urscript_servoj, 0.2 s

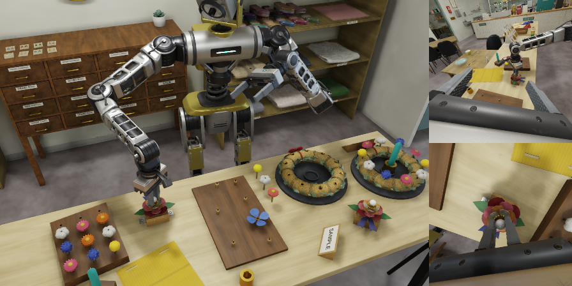R joints 64 57 -75 86 76 -82 163, 473 -344 91, 0 0 -100, 71 -71 0, 19. L joints 44 27 -31 138 -124 69 -7, 387 -12 391, 47 -83 -29, -86 -36 -37, 110. Torso joints 467. Base. Camera 1310 -348 975, -76 19 -62, 24 97 0
servoj([1.1140, 0.9908, -1.3114, 1.4995, 1.3307, -1.4276, 2.8487]) # right
rq_move(212) # right
servoj([0.7599, 0.4724, -0.5449, 2.4010, -2.1721, 1.2090, -0.1200]) # left
rq_move(0) # left
set_torso([0.467])
set_base([0.000, 0.000, 0.0000])

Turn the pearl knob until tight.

servoj([1.1137, 0.9902, -1.3109, 1.4993, 1.3300, -1.4283, 2.8572]) # right
rq_move(177) # right
